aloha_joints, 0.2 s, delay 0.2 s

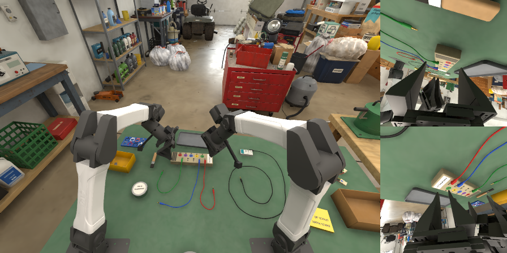R joints 27 12 103 39 80 -13, 399 -107 75, 30 35 -89, -68 73 6, 22. L joints 19 32 82 61 47 -74, 428 87 56, -15 -67 -73, 99 -12 -10, 75. Camera -76 0 654, 75 0 -66, 0 -100 0
[0.324, 0.558, 1.433, 1.060, 0.823, -1.289, 1.00, 0.465, 0.215, 1.794, 0.688, 1.390, -0.230, 0.29]

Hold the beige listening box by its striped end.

[0.324, 0.558, 1.433, 1.061, 0.822, -1.290, 1.00, 0.560, 0.316, 1.649, 0.839, 1.643, 0.236, 0.29]
